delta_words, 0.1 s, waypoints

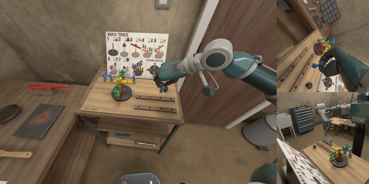R 111 330 338, -2 93 37, -100 -5 7, 5, tips 15 38 123, 24 58 125, 6 57 125, -10 41 57, -21 41 52. Camera 1376, 0 75 66, 100 0 0

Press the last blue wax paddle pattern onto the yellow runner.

R left 55 up 44 away 32 cw 1 close 5t502517493i499492497m500491496r499501499l500500500
